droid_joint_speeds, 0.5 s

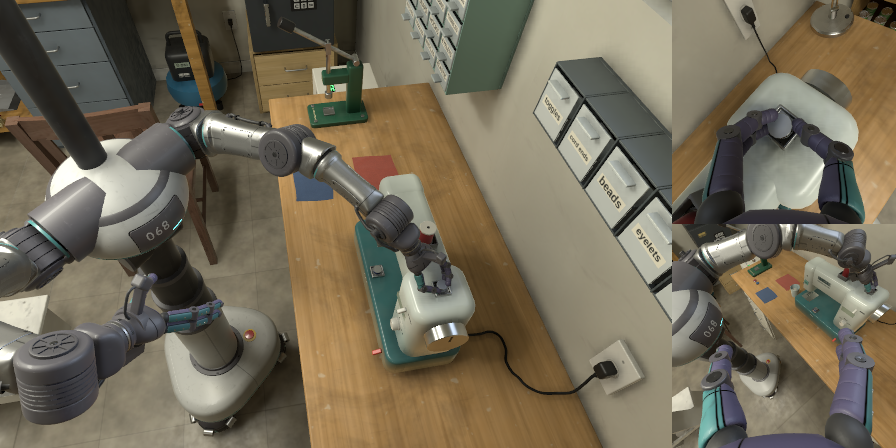R joints 144 29 39 63 12 -91 11, 348 -103 502, -17 80 -57, 98 18 -3, 83, tips 0 -50 96, 8 49 97, -8 49 97. L joints 109 11 25 36 140 34 -90, 591 223 289, 69 6 -72, -14 -97 -21, 14, tips 0 12 95, 8 -10 96, -8 -16 97. Torso joints 363. Camera 647 -192 997, -34 48 -81, 82 58 0

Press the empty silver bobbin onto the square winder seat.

[0.00, 0.00, 0.00, 0.00, 0.00, 0.00, 0.00, 0.00, 0.000, 0.000, 0.000, 0.000, 0.000, 0.000, 0.000, 0.000, 0.000, 0.02, 0.00, 0.00, 0.01, 0.00, 0.01, 0.00, 0.76, 0.000, 0.009, 0.001, 0.000, -0.005, 0.000, 0.000, -0.002, 0.001, 0.000]
